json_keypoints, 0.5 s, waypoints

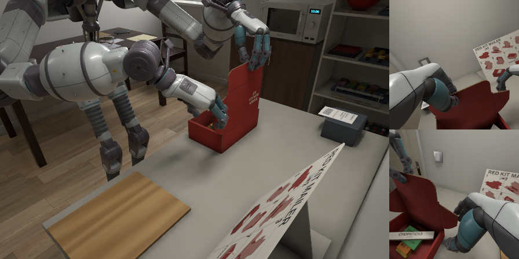R 811 -133 168, -9 46 -88, 98 18 -1, 61, tips 21 17 153, 30 99 155, 6 99 154. L 826 56 278, 18 -21 -96, -98 -2 -18, 0, tips 21 -49 153, 29 -66 155, 5 -66 153. Base. Camera 1247 -659 565, -57 61 -54, 74 67 -2
{"right": {"points": [821.9, -187.8, 274.1, 771.3, -140.1, 168.2, 850.8, -125.6, 167.7], "thumb": [21.3, 17.5, 153.1], "index": [30.1, 98.5, 154.6], "middle": [5.7, 98.7, 154.5]}, "left": {"points": [804.7, 80.7, 393.4, 816.6, 55.4, 276.3, 836.3, 55.9, 279.9], "thumb": [21.3, -49.0, 152.6], "index": [28.8, -65.6, 154.6], "middle": [5.0, -66.0, 153.3]}, "base": [0.0, 0.0, 0.000]}

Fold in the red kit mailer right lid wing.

{"right": {"points": [748.2, -162.2, 271.5, 713.1, -112.7, 160.3, 793.2, -104.9, 167.9], "thumb": [21.3, 17.5, 153.2], "index": [29.9, 97.8, 154.7], "middle": [5.8, 98.3, 154.7]}, "left": {"points": [803.3, 76.7, 383.6, 817.3, 53.3, 266.3, 836.8, 56.1, 269.8], "thumb": [25.8, -81.5, 137.4], "index": [28.8, -41.2, 143.5], "middle": [6.8, -56.5, 148.8]}}
